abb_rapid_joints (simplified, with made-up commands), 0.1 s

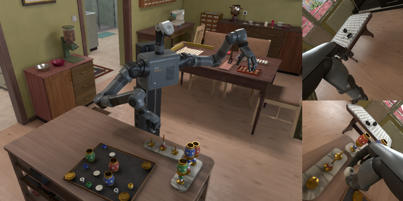R joints -3 53 7 134 69 -80 -9, 460 -276 185, -1 0 -100, 73 68 -1, 9, tips 16 29 123, 25 64 125, 6 45 64, -13 42 57. L joints 0 77 47 120 85 -103 20, 422 462 445, 0 0 -100, -100 0 0, 96, tips 17 13 122, 29 -106 123, 6 -107 125, -18 -107 121. Torso joints 675. Camera 1442 -857 1020, -76 43 -49, 49 87 2
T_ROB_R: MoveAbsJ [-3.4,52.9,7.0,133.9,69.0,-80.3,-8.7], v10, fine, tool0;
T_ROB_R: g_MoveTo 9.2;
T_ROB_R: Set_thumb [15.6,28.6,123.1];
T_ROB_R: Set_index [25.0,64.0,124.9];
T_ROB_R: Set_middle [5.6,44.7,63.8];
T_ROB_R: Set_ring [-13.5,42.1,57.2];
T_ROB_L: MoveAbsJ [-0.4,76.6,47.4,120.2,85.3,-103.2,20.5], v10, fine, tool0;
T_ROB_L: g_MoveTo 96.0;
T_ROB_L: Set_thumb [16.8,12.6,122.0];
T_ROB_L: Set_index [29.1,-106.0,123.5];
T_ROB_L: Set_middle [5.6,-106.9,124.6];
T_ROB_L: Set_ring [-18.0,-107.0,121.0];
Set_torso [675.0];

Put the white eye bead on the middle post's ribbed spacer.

T_ROB_R: MoveAbsJ [1.3,52.4,-2.1,137.0,60.3,-79.1,2.4], v400, fine, tool0;
T_ROB_R: g_MoveTo 0.0;
T_ROB_R: Set_thumb [18.6,42.2,119.3];
T_ROB_R: Set_index [24.1,50.3,120.5];
T_ROB_R: Set_middle [5.6,44.7,63.7];
T_ROB_R: Set_ring [-13.3,41.3,57.9];
